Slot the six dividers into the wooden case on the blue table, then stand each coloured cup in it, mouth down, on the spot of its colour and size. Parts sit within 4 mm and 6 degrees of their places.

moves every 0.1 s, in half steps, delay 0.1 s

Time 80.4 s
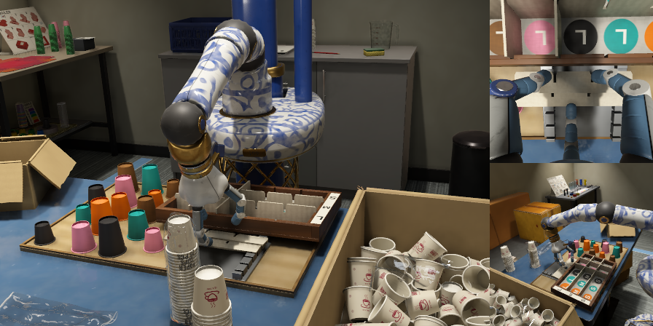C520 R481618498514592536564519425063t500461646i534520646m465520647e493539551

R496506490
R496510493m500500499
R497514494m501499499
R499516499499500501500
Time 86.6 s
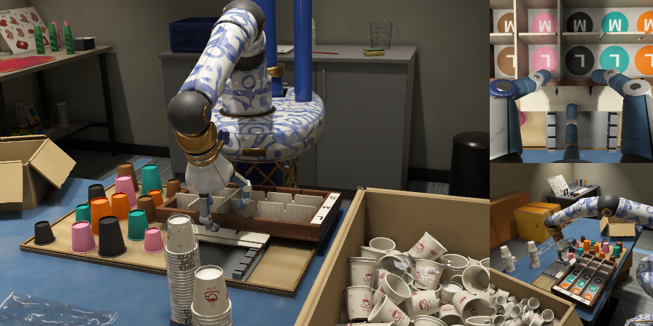C520 R484615506515591539565521427068t500458646i536521646m464521647e499529553

R507500513503500500500
R507500513
R507502513501500499500
R508502512
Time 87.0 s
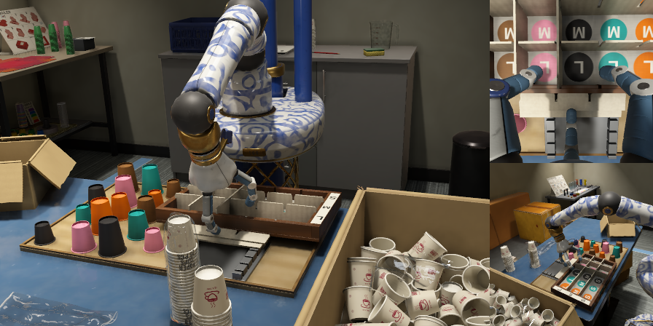C520 R486615509515590540565522427088t500448646i544526646m455526647e500527554

R507504510
R504506507
R501506504
R500504500
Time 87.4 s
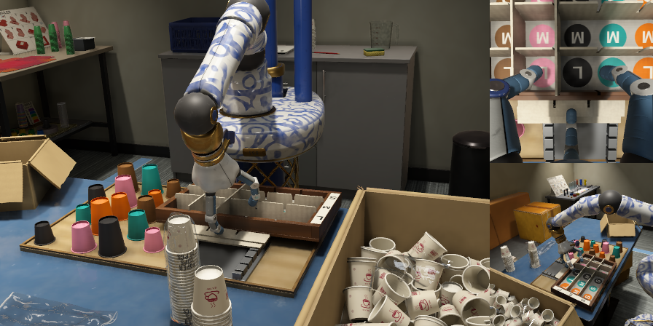C520 R487616510516590541565522427088t500448646i544526646m455526647e501525555

R500502497
R499502493
R498502489
R496502484
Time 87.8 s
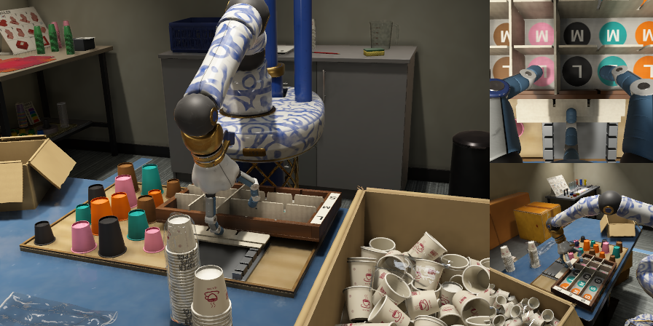C520 R487616509515590540565522427087t500448646i544526646m456525647e501526554

R498500483
R496500481m497502500
R496502481
R496502484m497502500
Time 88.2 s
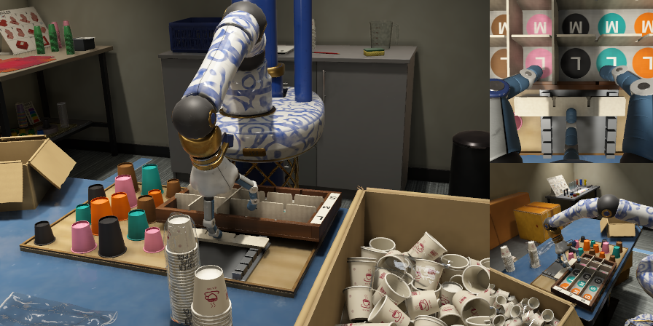C520 R486616506515590541565522427087t500448646i544526646m456525647e499530553

R498502486
Rm496502500
hold
Rm495503500
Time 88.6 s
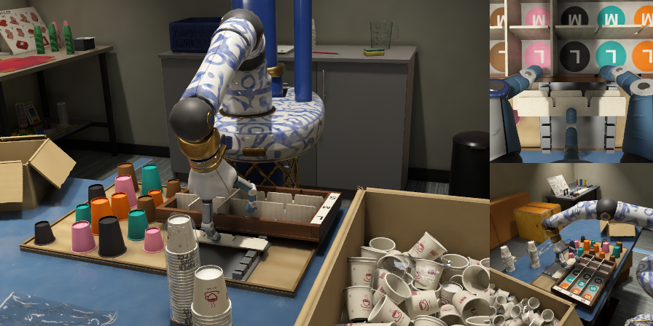C520 R486616503515590541565522427087t500448646i544526646m456525646e497534552

hold
R500502497
R500504492m495503500
R498504486
R498506483
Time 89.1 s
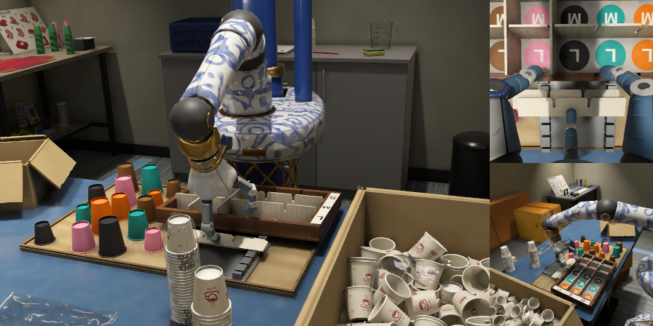C520 R486616503515590540565522427087t500448646i544526646m456525646e497535552

R498506483500500500500
R498504483496500501500
R496504481494500503500
R496502481494500503500m502499500
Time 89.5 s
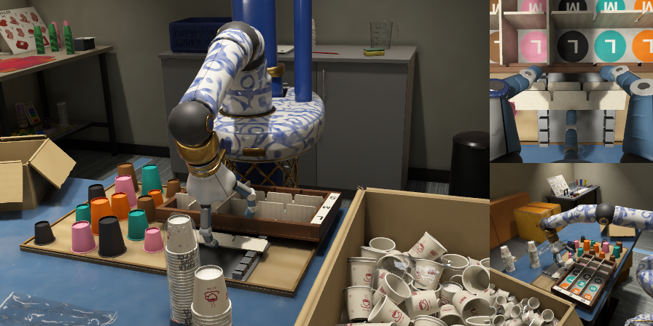C520 R485617499515591540565521427090t500448646i544526646m452528646e495540550

R496504481494500503500m503498500
R496504481493500501500
R496502481
R498500483496500501500
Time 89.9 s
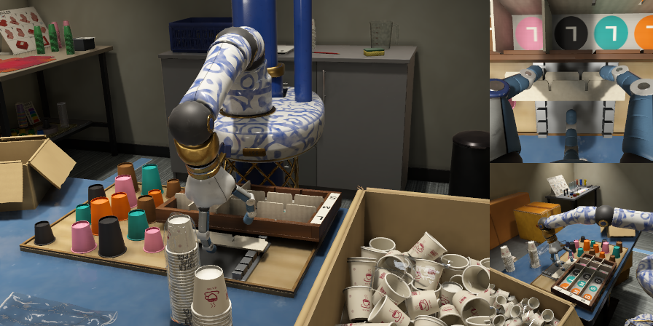C520 R484618495513593536564519426089t500448646i544526646m454527646e494543550

R498502486496500501500
R499500490496500501500m501500500
hold
R500494497497500500500
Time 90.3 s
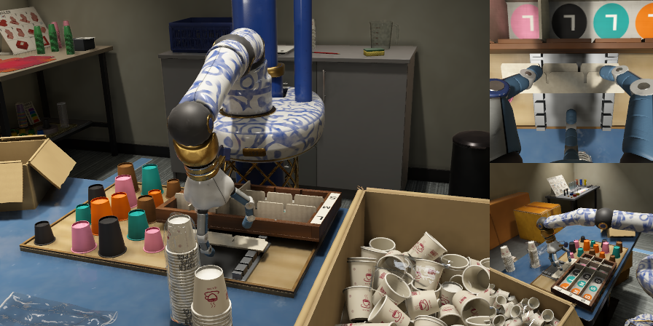C520 R484618492512594533564518425088t500448646i544526646m454526646e492546550

R500492500496500501500
R501492501
hold
hold
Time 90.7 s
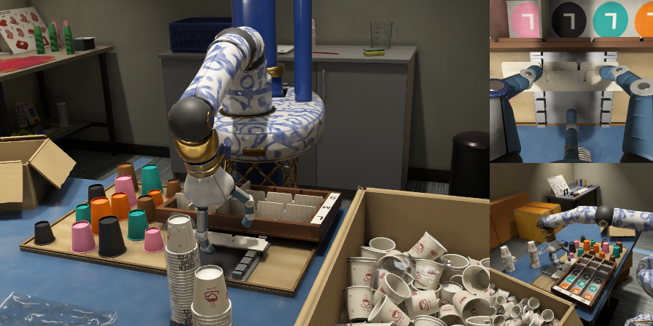C520 R484617492512594531564517425088t500448646i544526646m455526646e494543550

hold
R500502503t500506500i495497500m505497500
R497506506503500500500t500511500i490494500m510494500
R497508508t500512500i489494500m510494500
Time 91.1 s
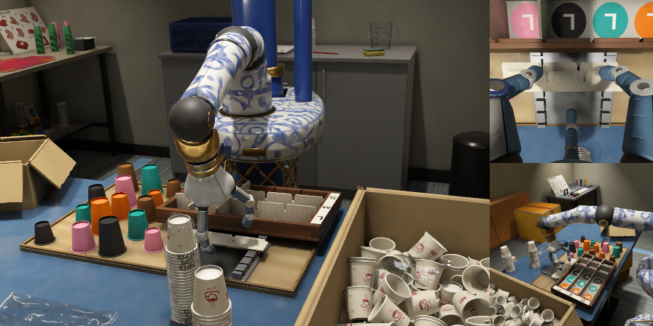C520 R484617492512594531564517425083t500450646i543525646m457525646e494542550

R497512508t500501500i498499500m502499500
R498512510501500499500t500505499i494496499m506496499
R495514510t500504500i497498500m503498500
R495516510501500499500t500503500
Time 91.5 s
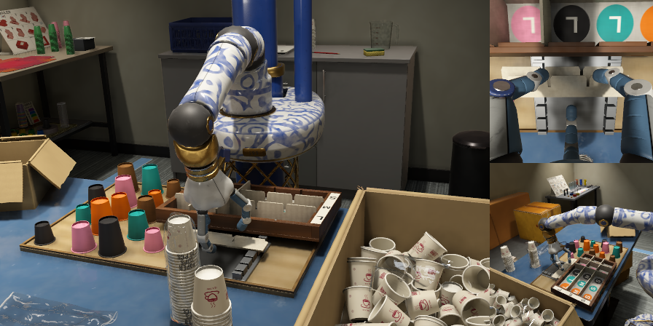C520 R483620494512594533564518425066t500458646i535520646m464521646e494542550

R498514510t500506499i493496499m507496499
R501510507503500500500t500500501i499500500m501500500
R501506504t500504499i495497499m505497499
R501504507t500499501i503502501m498501501
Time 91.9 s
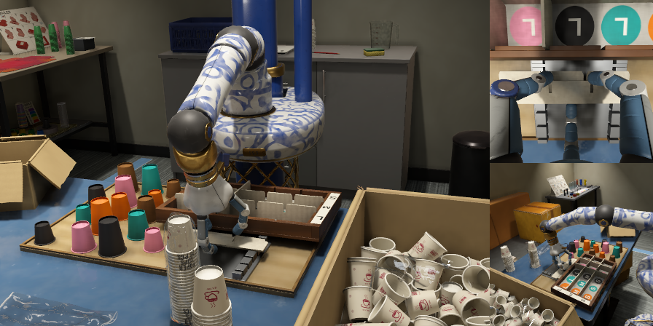C520 R483623495513593534564518426056t500463646i530517646m469518646e494542550

R503500509
R503498509501500499500
R503498506
R501500504
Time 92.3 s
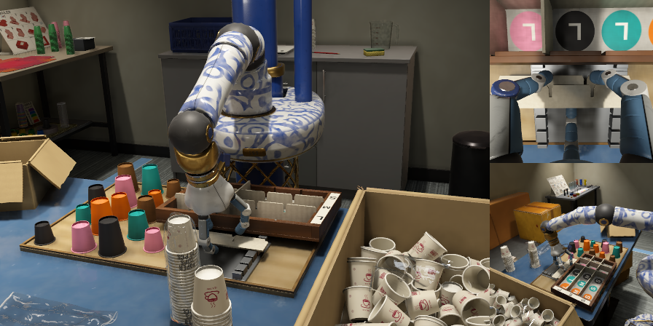C520 R484623497513593535564519426059t500462647i532519647m468519647e495541550

R501498504
R500496503
R501492501503500500500
R501488501504500499500
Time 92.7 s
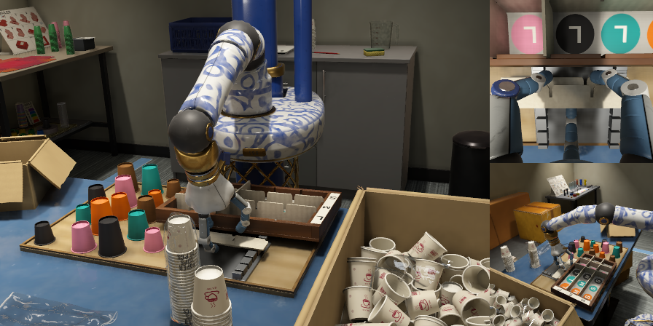C520 R484622498513593535564519426060t500462647i533519647m467519647e495540550

R500486503504500499500
R500484506504500499500
R503482506504500499500
R503482506506500497500
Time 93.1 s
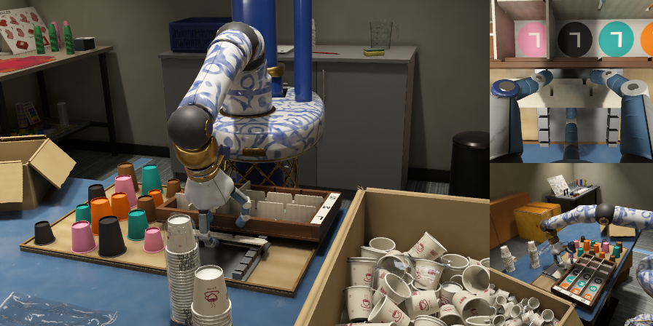C520 R484619498514592538565521426060t500462647i533519647m467519647e495540550

R503484509506500497500
R503486509506500497500
R504486510
R504490510504500499500
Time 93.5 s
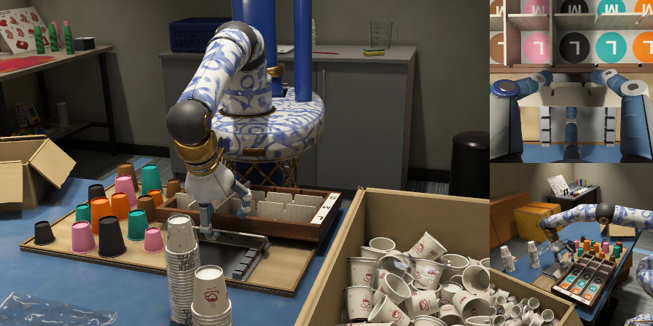C520 R485616500515590541565522427060t500462647i533519647m467519647e494539551

R504490510504500499500
R504494510504500499500
R503494509
R503496506501500499500
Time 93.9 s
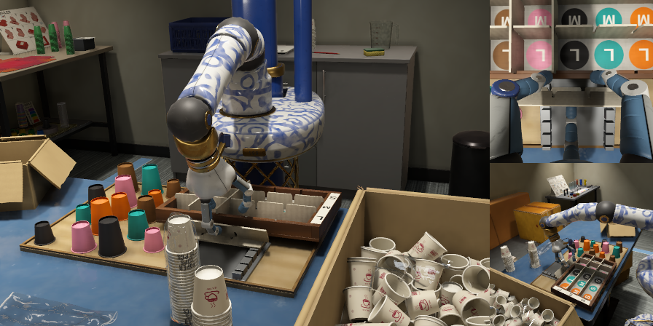C520 R485614502516589544565524428060t500462647i533519647m467519647e495538551

R501498504
hold
hold
hold
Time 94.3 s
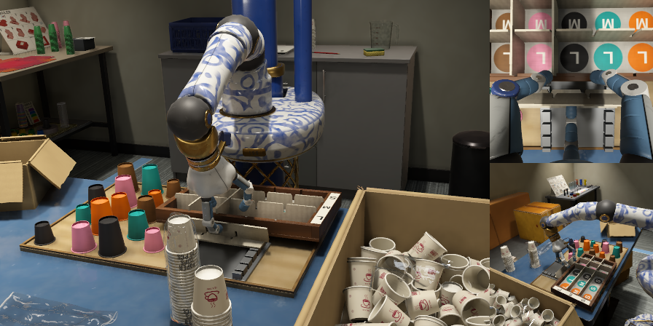C520 R486614503516588544565524428060t500462647i533519647m467519647e495536551

R499502496t500505500i496497500m504497500
R497504494497500500500
R497506494496500501500t500505500i496497500m505498500
R497502494496500501500t500505500i496498500m505498500
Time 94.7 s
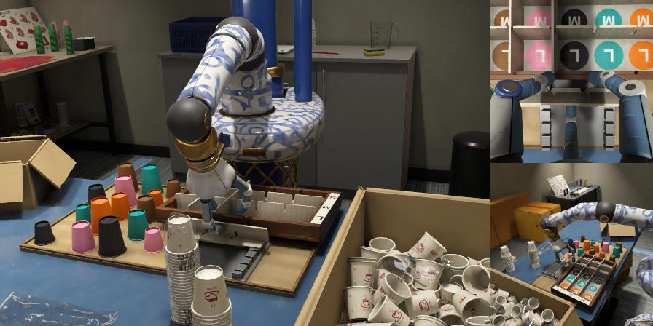C520 R485615502516589543565523428052t500467647i530517647m470517647e495537551

R499502496497500503500t500505500i496498500m505498500
R499504496496500501500t500505500i496498500m504497500
R499504496496500501500t500505500i496498500m504497500
R497502494496500501500t500505500i496498500m504497500
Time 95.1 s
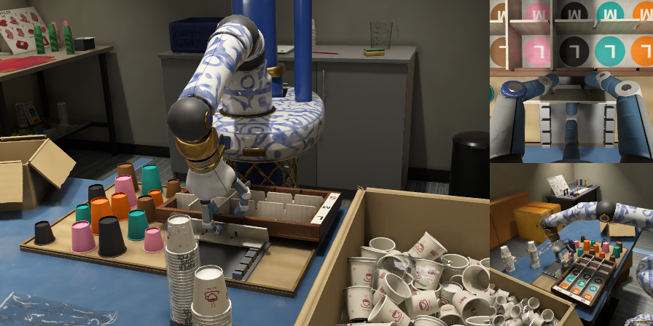C520 R485616501515590540565522427041t500472647i525514647m475514647e495536551

R497502494t500505500i496498500m505497500
R497502494496500501500t500505500i496498500m505498500
R497504494496500501500t500505500i496498500m505498500
R499502496496500501500t500505500i496498500m505497500
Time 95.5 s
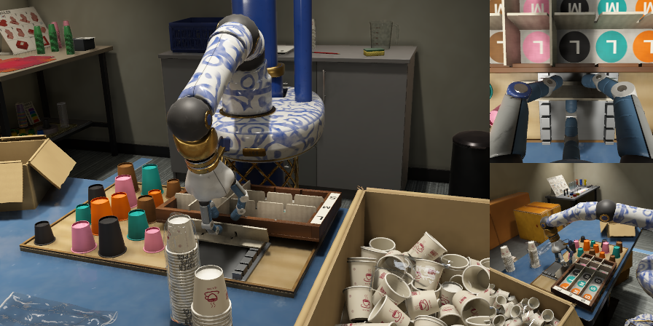C520 R484616500514591538565520426030t500478647i521512647m480512647e495536551

R499502496497500503500t500505500i496497500m505497500
R499502496497500503500t500505500i496497500m505497500
R497502494496500501500t500505500i496497500m505497500
R497502494496500501500t500505500i495498500m505497500
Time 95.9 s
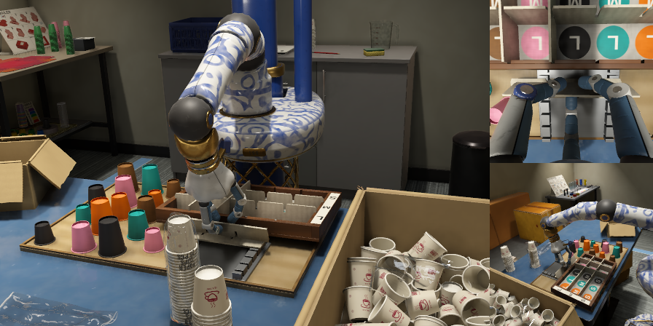C520 R484617499513592536564520426018t500484647i517509647m486508647e496536551

R499500496496500501500t500505500i495498500m505497500
R501500499t500505500i495498500m505497500
Rt500505500i495497500m505497500
Rt500506500i495497500m501499499
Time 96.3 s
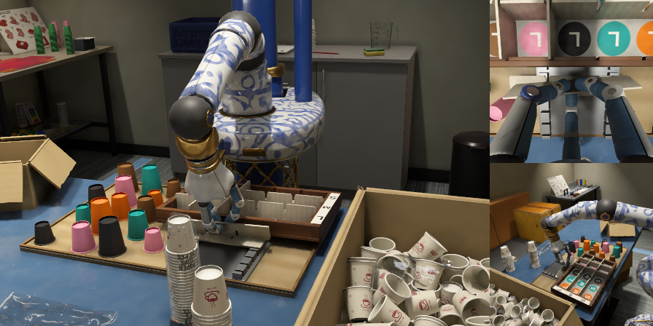C520 R484617498513593534564518426008t500490647i512507647m490506648e496534552

Rt500500499i495497500
Ri494497499
Rt500503499i498499499m503497498
Rt500507498i494497496m508495496
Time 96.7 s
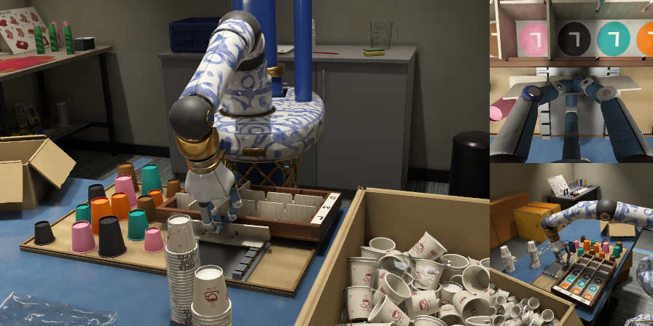C520 R484617498513593534564518426005t500491647i508504647m489506647e496534552

Rt500510496i491495494m512493494
Rt500511495i488494492m514492492
Ri489494493
Rt500509495
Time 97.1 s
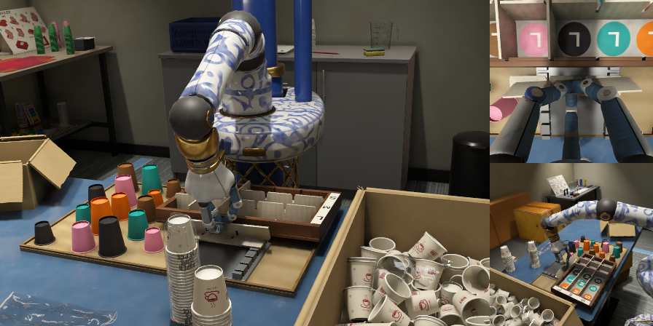C520 R484617498513593534564518426001t500494647i507504646m490506647e496534552

hold
R500498500
R500490500
R499476501499500501500e511486503
R501458504499504501500
R507446507499510501500
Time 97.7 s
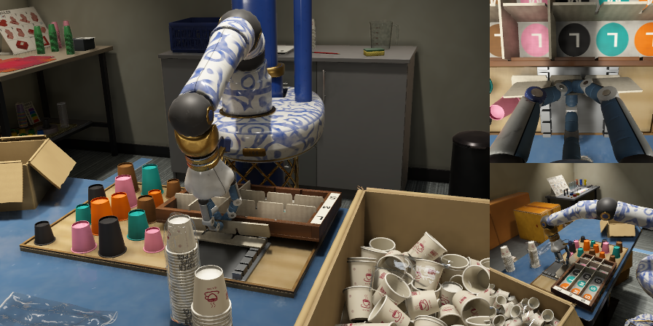C520 R484615498512593533564518425001t500494646i507504646m491506647e497533552

R511454514496520504500
R514470520496530507500
R515482525496536507500
R513488523494536508500
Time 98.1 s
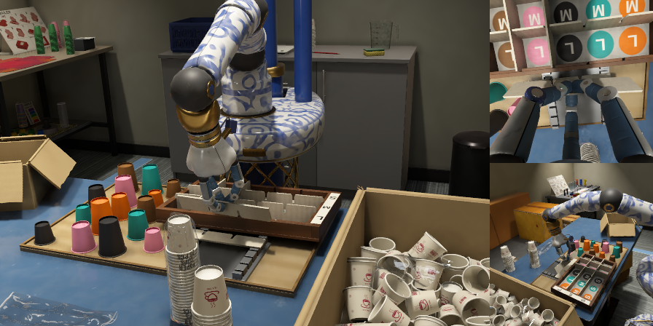C520 R486606501514595529553518417001t500494646i507504646m491506647e501522556

R515492522494536508500
R516492523495536510500
R516494523494536508500
R516494523494536508500
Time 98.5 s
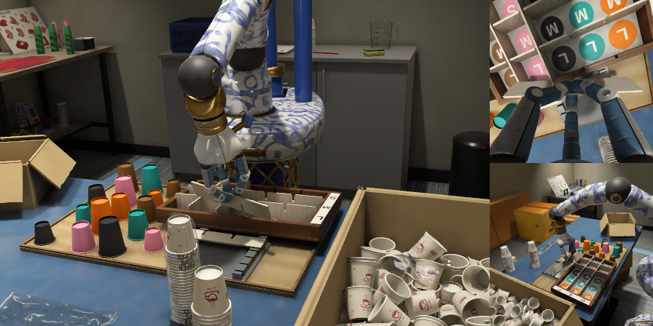C520 R489605505515597521528517405001t500494646i507504646m491506647e506512562

R515496525496536507500
R516498523496536507500
R516498523494536508500e534474528
R516498523494534508500
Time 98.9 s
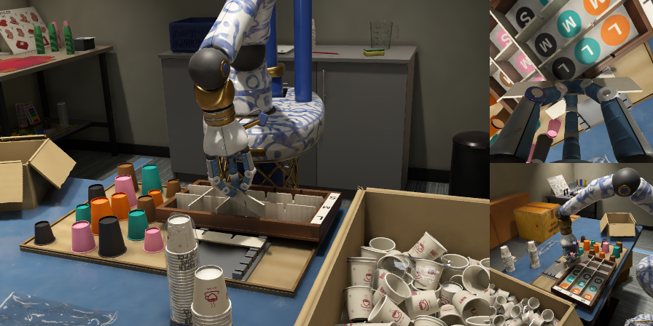C520 R492604510514598513501513401001t500494646i507504646m491506647e511504568

R516498523494534508500
R516500523494536508500
R518500525495536510500
R518500525495536510500
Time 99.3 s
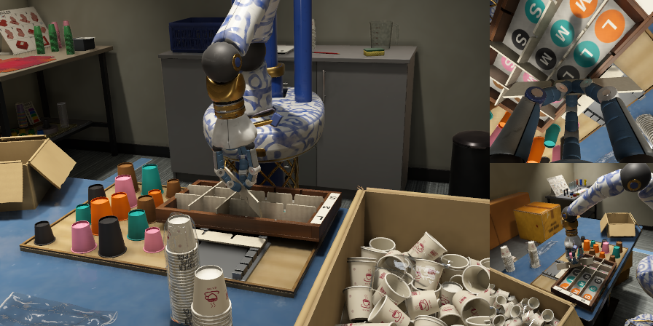C520 R496604515511599506475508404001t500494646i507504646m491506647e518499574

R516500523494536508500
R516500523494536508500
R516500523494536508500
R518500522494536508500
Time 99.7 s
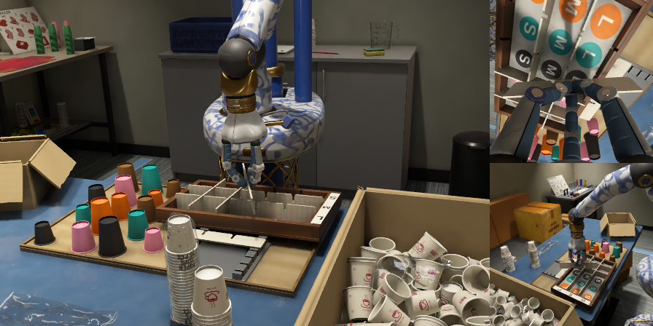C520 R499604520505600500450502413001t500494646i507504646m491506647e524495580

R519502523496536507500
R518504525496534507500
R518504525496532507500
R518506525496528507500e537502525
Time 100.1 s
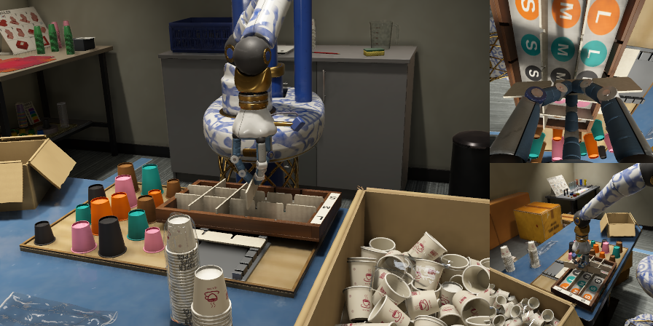C520 R503605524499600495430496429001t500494646i507504646m491506647e530493587

R515510519497520506500
R511512514498510504500
R505508509499504501500
hold
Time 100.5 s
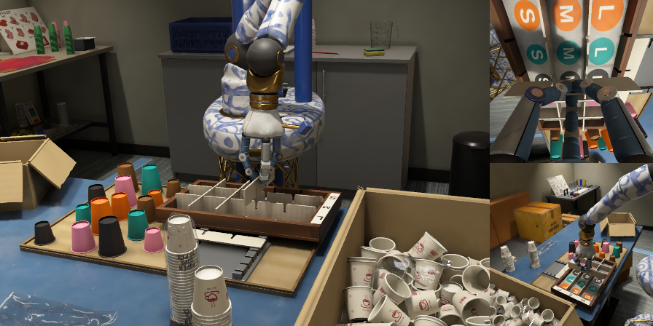C520 R505607529494600493420491441001t500494646i507504646m491506647e536494591

hold
hold
R500504500
R500510500
R500514500503502500500
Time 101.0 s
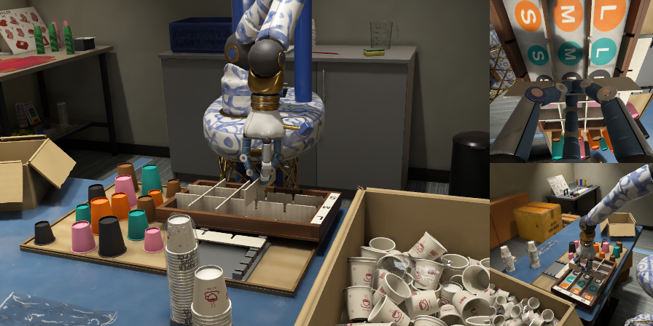C520 R506607529494600493420491441001t500494646i507504646m491506647e536494591

R499516499
R500514497500500500500
R501510499
R500506500
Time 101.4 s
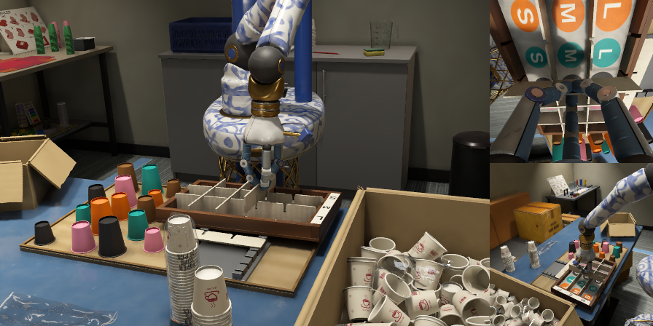C520 R506611529494600494419492442001t500494646i507504646m491506647e537496588

hold
hold
hold
hold
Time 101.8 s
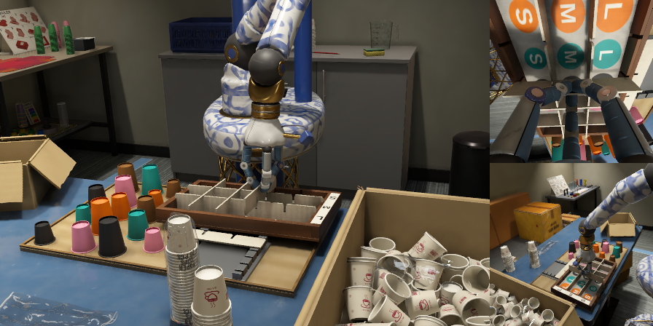C520 R506611529494600494419491442001t500494646i507504646m491506647e537496588

R499500499500498497500
R499502499
R499506499
R500510500
R500512500
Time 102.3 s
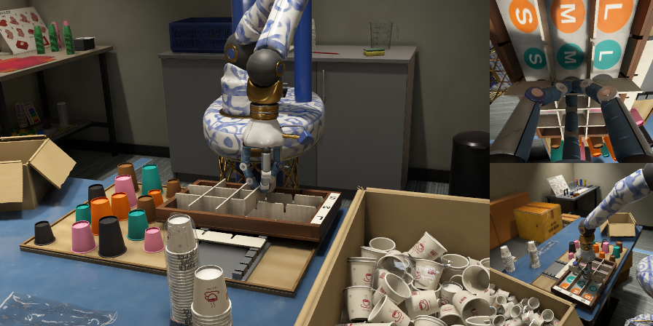C520 R506612528495600494420492441001t500494646i507504646m491506647e536496587

R500510500
R500510500
R500512500
R500512500
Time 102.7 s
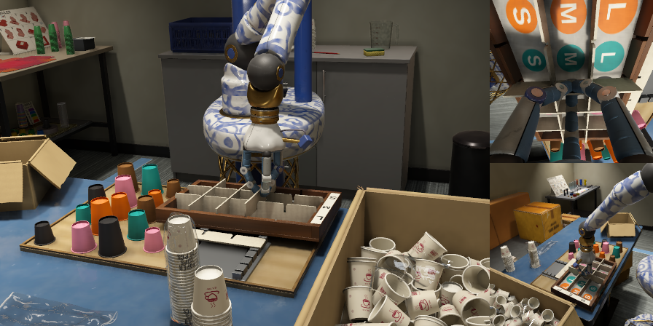C520 R506614528495600494420492441000t500494646i507504646m491506647e536497586

R500510497
R500510500
R500512500m512491493
R500512500
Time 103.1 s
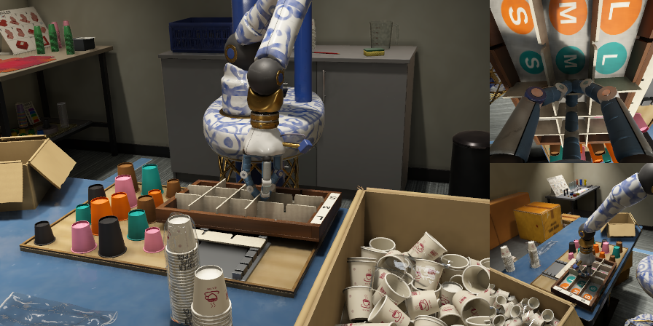C520 R506617528495600494420492441000t500494646i507504646m491506647e536498585

hold
R500504500
hold
hold
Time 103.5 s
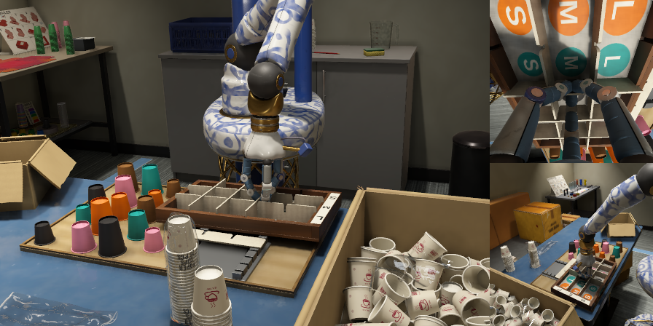C520 R506618528495600493420492441000t500494646i507504646m491506647e536499584

R500500500
Rt500504498i495497497m506495497
Rt500501500i499500500m501500500
Rt500499500i501501500m499500500
Rt500498500i501501500m499501500
Rt500498499i502501499m498501499
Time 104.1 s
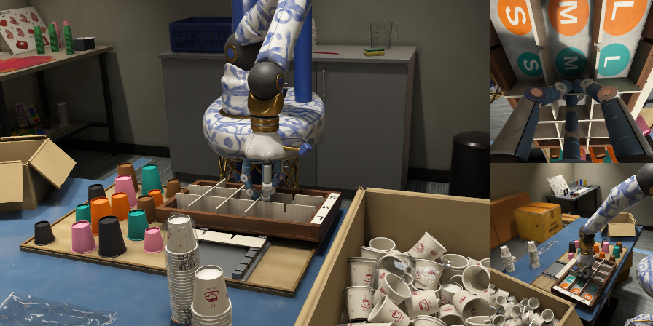C520 R506618528495600494420492441004t500493647i508505647m489507648e536499584

Rt500497499i502501499m498501499
Rt500493500i504503500m496502499
Rm498501500
Rt500496501m500499500
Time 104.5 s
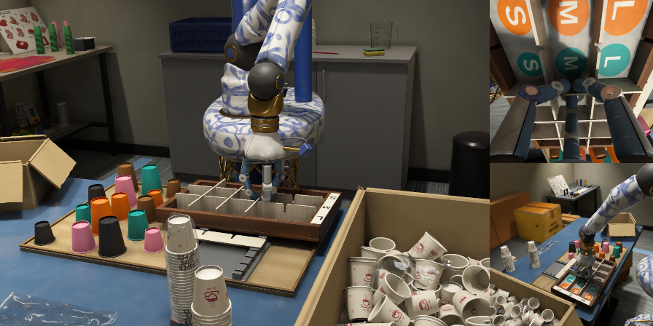C520 R506618528495600494420492441011t500488646i510506646m487508647e536499584

Ri503501501
Ri503501501
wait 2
R500488500t500496500i507504501m496502500
R499476499500498500500i508505501
